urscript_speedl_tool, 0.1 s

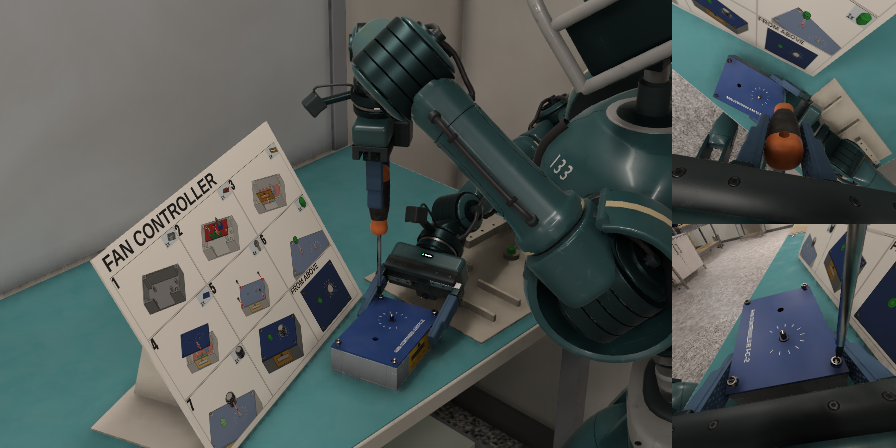R 70 903 1304, -46 39 -80, -87 0 50, 100. L 43 718 1350, 1 100 -1, 22 1 97, 33. Base. Camera 1783, -1 49 87, 100 2 0

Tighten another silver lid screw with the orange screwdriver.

speedl(in_tool([0.000, 0.000, 0.000, 0.00, 0.00, 0.00]), a=5) # right
rq_move(46) # right
speedl(in_tool([0.000, 0.000, -0.003, 0.04, 0.02, -2.23]), a=5) # left
rq_move(255) # left
set_base([0.000, 0.000, 0.00])
